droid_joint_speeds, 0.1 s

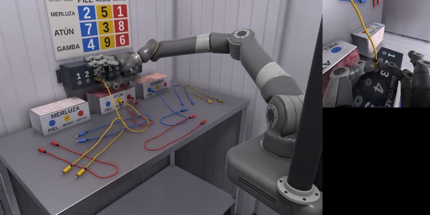R joints 33 66 73 75 -9 47 -100, 777 289 164, 22 90 -38, -9 41 91, 4, tips 0 -15 158, 30 95 176, 0 12 160, -30 94 176. Torso joints 681. Base. Camera -266 682 475, 76 -52 -39, -58 -82 -2

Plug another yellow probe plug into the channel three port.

[-0.08, 0.04, -0.03, -0.15, -0.03, 0.09, -0.03, 1.00, 0.000, 0.000, 0.000, 0.000, 0.000, 0.000, 0.000, 0.000, 0.000, 0.000, 0.000, 0.000, 0.000, 0.000, 0.000, 0.00]
